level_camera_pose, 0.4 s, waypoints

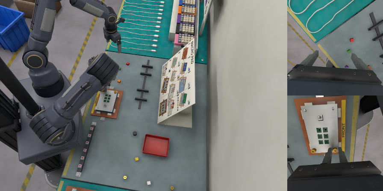R -213 1065 708, 0 100 0, -99 0 12, 21. L -163 985 981, 1 100 0, 66 -1 -75, 110. Base. Camera 1912, 2 85 53, 100 -2 0
R447766427500600500401500512021 L459746495501600500566499425110 B500500500

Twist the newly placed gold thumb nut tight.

R447766427500600500400500508000 L459746495501600500566500425110
